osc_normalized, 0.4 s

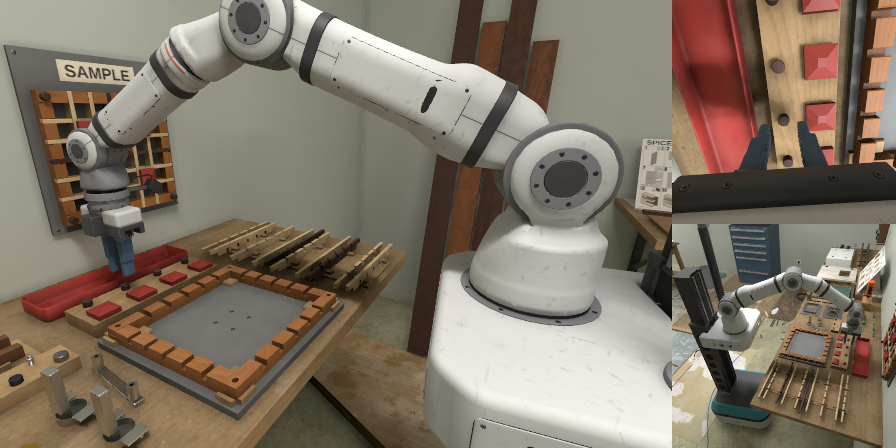R 754 38 68, 0 0 -100, -99 14 0, 30. Base. Camera 163 481 361, 31 -90 -31, -94 -33 1

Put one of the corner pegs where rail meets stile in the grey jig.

[0.003, 0.001, -0.142, 0.000, 0.000, 0.000, 0.45, 0.000, 0.000, 0.000]
